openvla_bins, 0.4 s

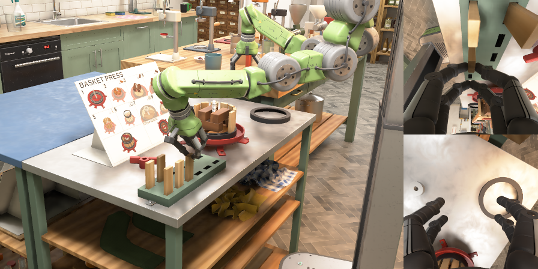R 190 -269 1951, -1 85 53, 99 6 -8, 89, tips 19 -52 147, 18 53 147, -18 53 147, -18 -52 147. L -25 47 1328, 22 70 68, -85 -21 49, 6, tips 18 12 145, 18 -10 146, -18 -6 146, -18 4 146. Base. Camera 630, 2 -93 -36

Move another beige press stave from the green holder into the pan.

128 128 128 128 128 128 181 128 128 128 128 128 128 128 128 128 128 128 128 129 115 124 128 128 128 0 128 128 128 128 128 128 128 128 128 128 128 128 128 128 128
